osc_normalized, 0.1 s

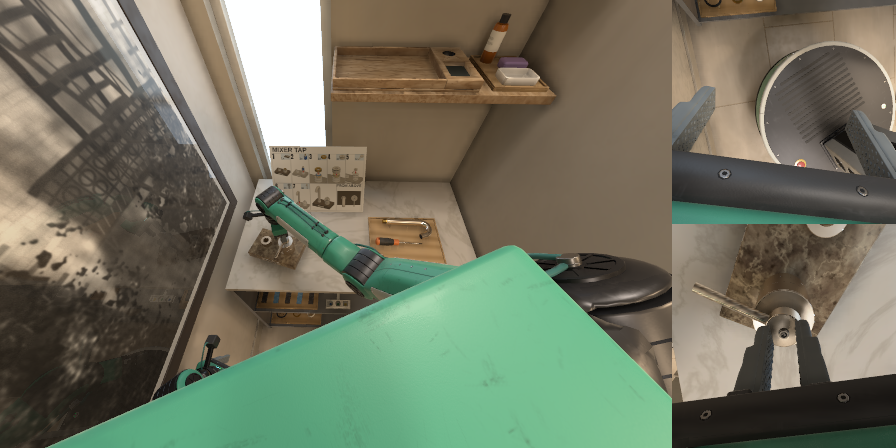R 642 -29 865, 0 -1 -100, 99 -11 0, 19. L 279 200 830, 18 -35 -92, -66 -74 15, 110. Base. Head -23 54. Camera 120 -27 1622, 54 -22 -81, -39 -92 0

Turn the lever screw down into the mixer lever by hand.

[-0.002, 0.001, -0.004, -0.001, 0.000, 0.053, 0.65, 0.000, 0.000, 0.000, 0.000, 0.000, 0.000, -1.00, 0.000, 0.000, 0.000, 0.000, 0.000]
